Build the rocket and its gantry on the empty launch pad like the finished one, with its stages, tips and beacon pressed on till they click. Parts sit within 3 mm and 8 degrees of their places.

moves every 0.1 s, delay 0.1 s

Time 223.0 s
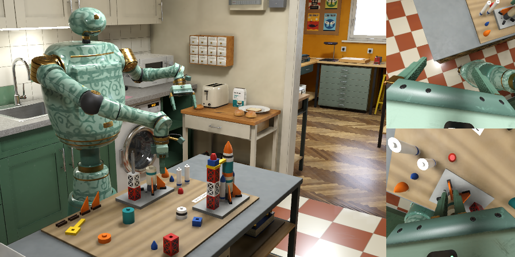C516 R467663661500600502513502401015e403581636 L490624788521587455409501458110e419587853

R484478462501527500500e481479472
R479487458501532501500
R476493458500534501500
R474497460500534500500
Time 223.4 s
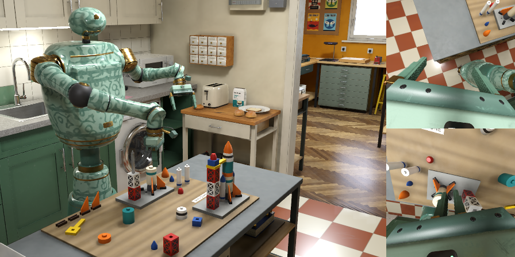C516 R460652646500600502476502403015e396573625 L490624788521587455409501458110e419587853

R472498463500534500509
R469499466500535501500
R467501469500535501500e472490482
R465504472500535500500
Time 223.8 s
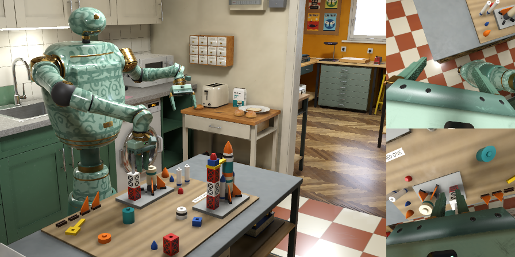C516 R449651630499600502431501428024e383569615 L490624788521587455409501458110e419587853

R462507476500535500500
R460510479500535500500
R459512482500534500500
R457513486500534501500
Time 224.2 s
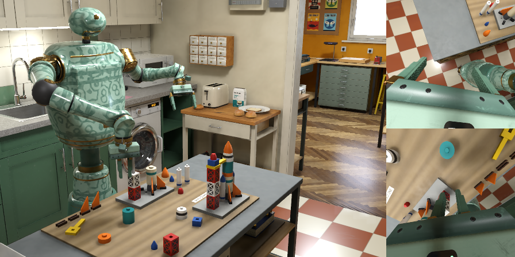C516 R433654619500600501404500473024e369567608 L490624788521587455409501458110e419587853

R455512489500534501500
R454512492500533500500
R456512495500531500500e464497496
R460511498500527500500
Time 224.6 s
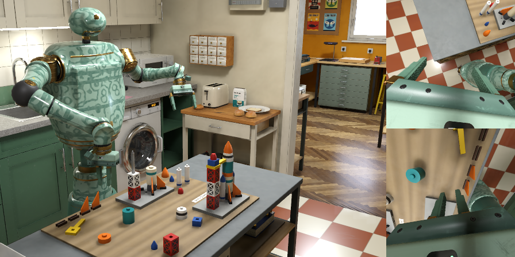C516 R414659614499600501403499523024e352567604 L490624788521587455409501458110e419587853

R467510499500522500500
R474510500501516501500
R482511501501511501500
R491511501500506500500
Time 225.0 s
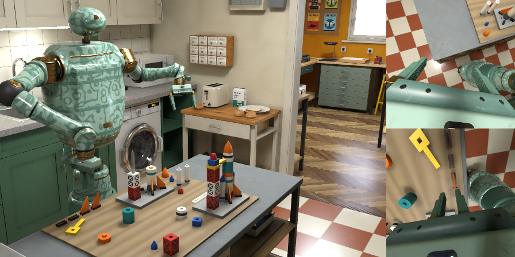C516 R399664613499600502416498554024e341567604 L490624788521587455409501458110e419587853

R497510500
R499506500
hold
hold
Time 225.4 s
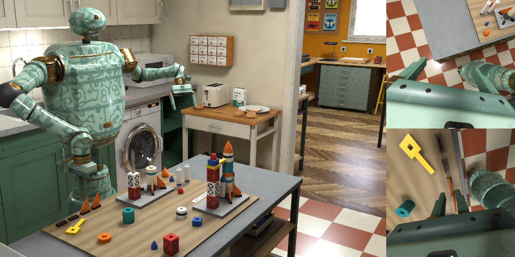C516 R396668613499600502419498559024e340569604 L490624788521587455409501458110e419587853

R500504500
R500511500
R500519500
R500524500
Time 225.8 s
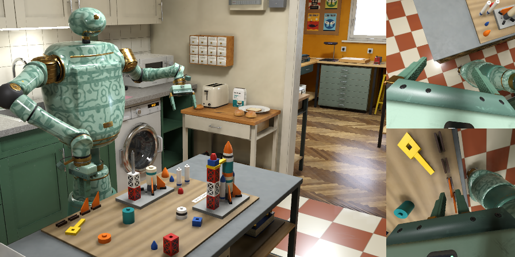C516 R396670613499600502419498559024e341570604 L490624788521587455409501458110e419587853

R500522500
R500516500
R500508500
R500503500500500500476
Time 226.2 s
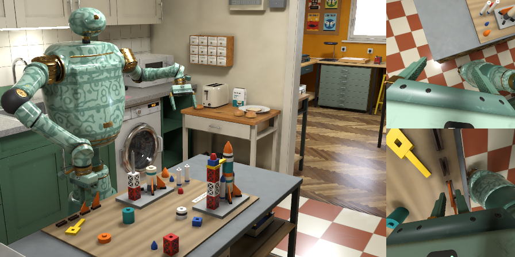C516 R396679613499600502419498559024e344575605 L490624788521587455409501458110e419587853

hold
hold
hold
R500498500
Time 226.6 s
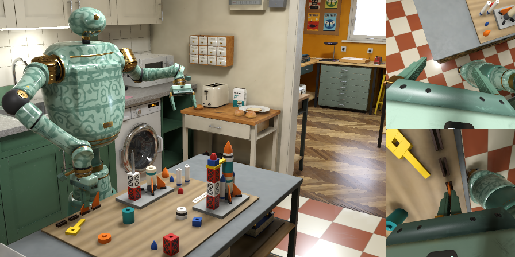C516 R396680613499600502419498559004e345576605 L490624788521587455409501458110e419587853

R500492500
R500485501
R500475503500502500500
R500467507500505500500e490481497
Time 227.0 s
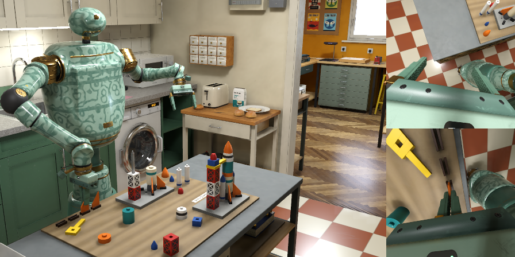C516 R396677613499600502419498559004e343574605 L490624788521587455409501458110e419587853

R502460519501511500500
R504458530501519500500
R506468539501526499500
R509482545502531499500
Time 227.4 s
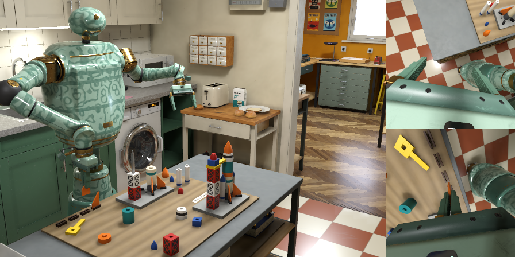C516 R397661621499600502430498571004e339566604 L490624788521587455409501458110e419587853

R513495547502534499500
R517502545501535498500
R520505543501535498500
R522505541501536497500e541510506
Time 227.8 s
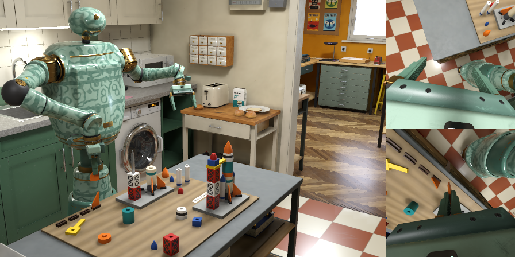C516 R402657640501600502472498596004e348567604 L490624788521587455409501458110e419587853

R525505538501536497500
R528504534500536497500
R531504531500536498500
R534505529500536498500
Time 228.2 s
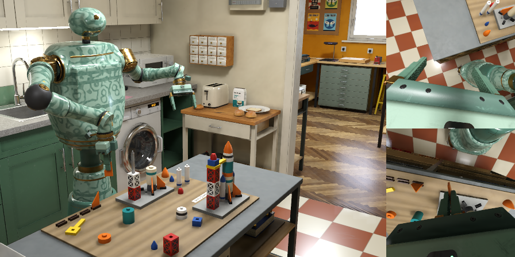C516 R413659656504600500525499597004e367572608 L490624788521587455409501458110e419587853

R537505526499536497500
R538505523498536498500
R541504520499535498500
R542505517499534498500
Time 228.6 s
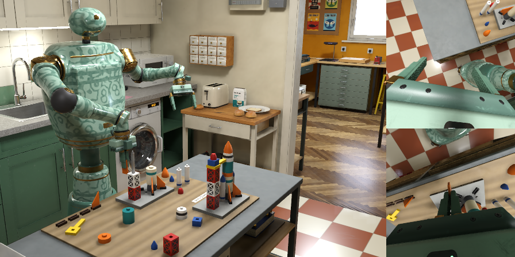C516 R428662668504600495571501571004e386577618 L490624788521587455409501458110e419587853

R540505513498530498500
R536506510498526498500
R530506507499521499500
R523508503499516499500
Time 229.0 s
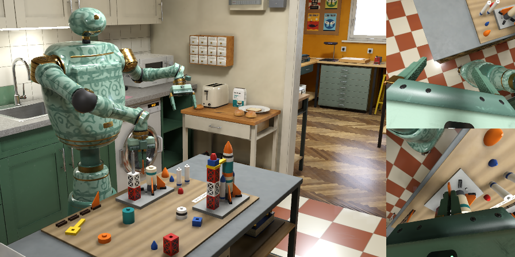C516 R445664674502599490595502532004e400579631 L490624788521587455409501458110e419587853

R513513496500509499500
R506517490500503499500
R502515489
R501510491
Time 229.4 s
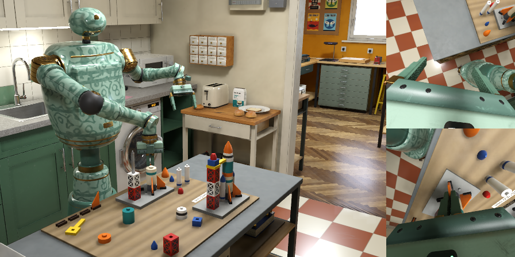C516 R452670673500599489599502517004e403583637 L490624788521587455409501458110e419587853

R500504495
hold
hold
R500502498
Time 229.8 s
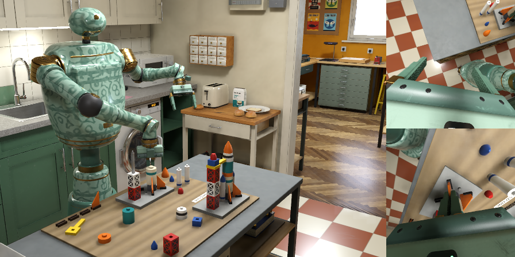C516 R453673671501599489598501517004e402585637 L490624788521587455409501458110e419588853

R500504496
R500504497
R500503499
R499502500
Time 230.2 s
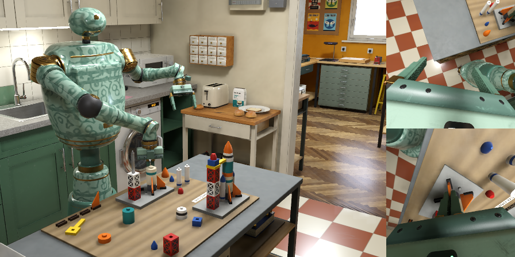C516 R453674670501599489598501517004e402586637 L490624788521587455409501458110e419588853

hold
R500500500
hold
R500501500
R500502500
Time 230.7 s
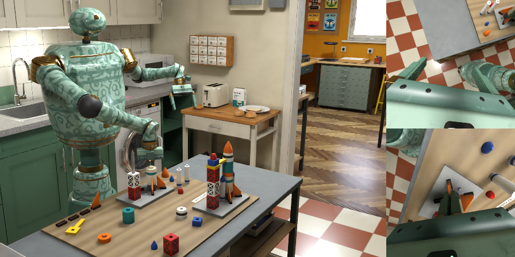C516 R453675670501599489598501517004e402586637 L490624788521587455409501458110e419588853

hold
hold
hold
R500502499504500501500
R500504498508500501500
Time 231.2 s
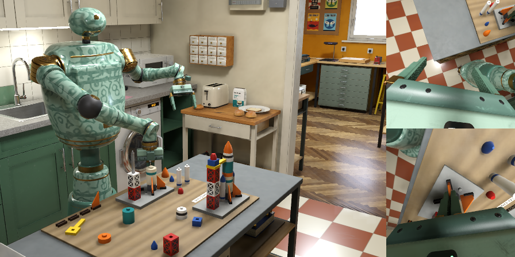C516 R453675670501599489598501517004e402587637 L490624788521587455409501458110e419588853

R500504498510500501500
R500504498509500501511
R500502499505500501500
hold
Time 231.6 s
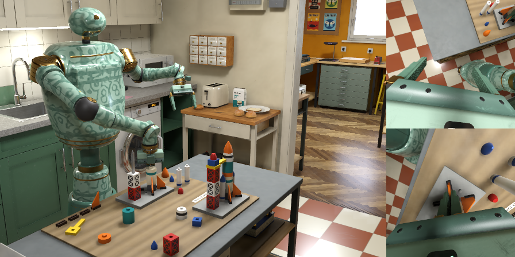C516 R453677669499600501598501517015e399589635 L490624788521587455409501458110e419588853

hold
R499498501
R498492504
R498484506
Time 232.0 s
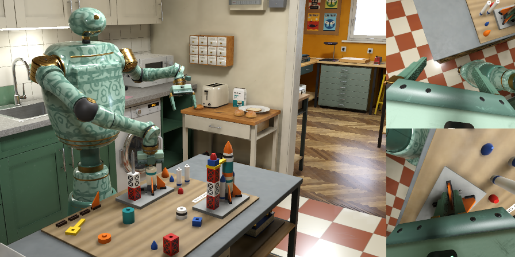C516 R453677669499600503598501517015e398589635 L490624788521587455409501458110e419588853

R498474506
R498467504500498500500e502476490
R494462497500492500500
R488461490500485501500
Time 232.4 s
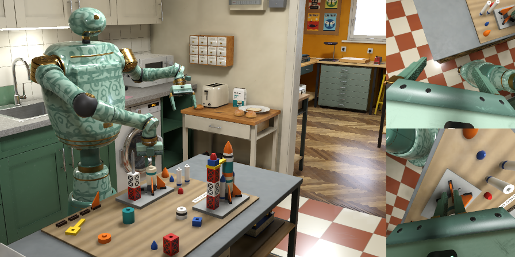C516 R452667672499600503598501519015e399582632 L490624788521587455409501458110e419587853

R481468483500475501500
R476477477500467501500
R473487474500464500500
R472493473500463500509
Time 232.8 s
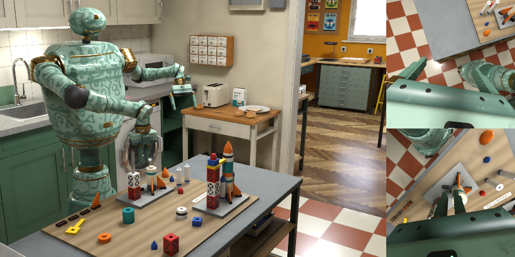C516 R445653665498600502586500551015e392573622 L490624788521587455409501458110e419587853

R472497473500463501500
R473500474500463501500
R473503474500463501500
R472506474500463501500
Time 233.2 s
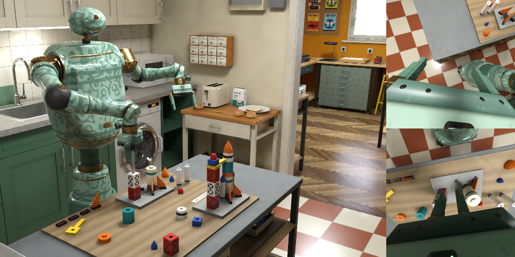C516 R434651653499600503546498589024e378573613 L490624788521587455409501458110e419587853

R472509474500463500500
R473511474499463500500
R473513474499463500500
R473514474500463501500
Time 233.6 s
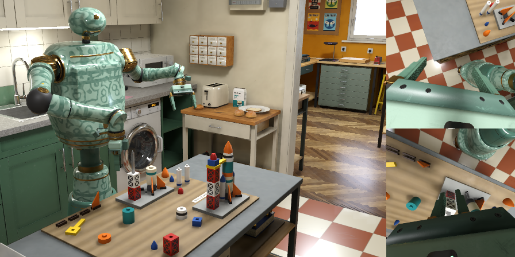C516 R422655642499600502493498600024e363575608 L490624788521587455409501458110e419587853

R474513475500463501500
R475512476500465500500
R477512479500469500500
R481510482499474500500
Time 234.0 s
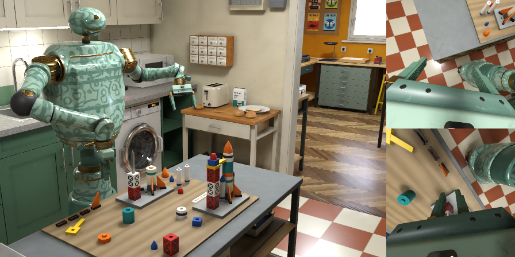C516 R411660631498600502442497582024e350577606 L490624788521587455409501458110e419587853

R486510486499480500500
R490510490500486500500
R495511495500493500500
R498510498
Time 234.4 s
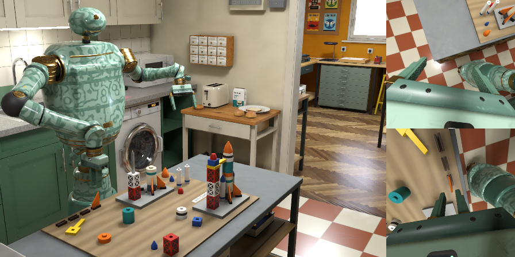C516 R404665625499600502420498560024e343577606 L490624788521587455409501458110e419587853

R500506500
R500502501500500500500
hold
hold
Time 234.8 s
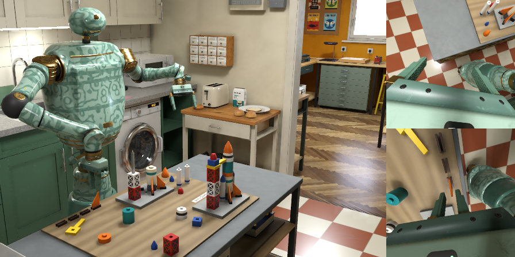C516 R404668624499600502419498558024e344579606 L490624788521587455409501458110e419587853

R500505500
R500511500
R500519500
R499524500
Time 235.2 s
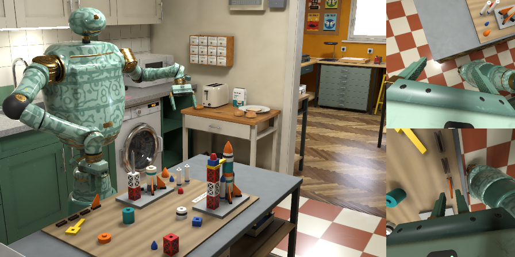C516 R404671625499600502419498558024e344580606 L490624788521587455409501458110e419587853

R499522500
R500515500
R500508500
R500503500500500500476
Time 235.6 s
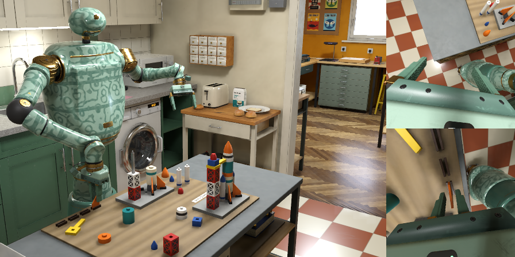C516 R404680624499600502419498558024e346584608 L490624788521587455409501458110e419587853

hold
R500500500
hold
R500499500
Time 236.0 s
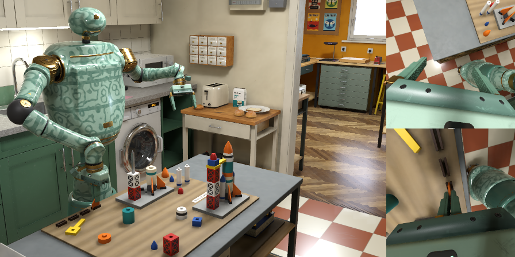C516 R404680624499600502419498558004e347585608 L490624788521587455409501458110e419587853

R500493500
R500485501
R503480503500502500500
R507476507501504500500
